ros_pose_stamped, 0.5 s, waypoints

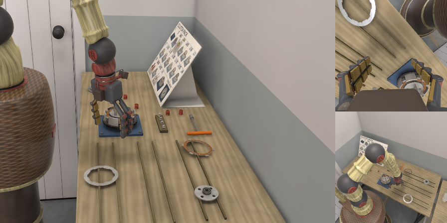R 410 -95 901, 10 9 -99, -78 63 -2, 114. Base. Camera 468 -1273 1544, 10 89 -44, 100 -8 6
pose: {position: {x: 0.4101, y: -0.0947, z: 0.9014}, orientation: {x: -0.429, y: 0.901, z: 0.021, w: 0.063}}
gripper: {position: 0.1140}
base: {forward: 0.0000, left: 0.0000, turn_left: 0.000}

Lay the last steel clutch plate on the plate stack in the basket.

pose: {position: {x: 0.3835, y: -0.2718, z: 0.8724}, orientation: {x: -0.301, y: 0.944, z: 0.044, w: 0.126}}
base: {forward: 0.0000, left: -0.0001, turn_left: 0.000}
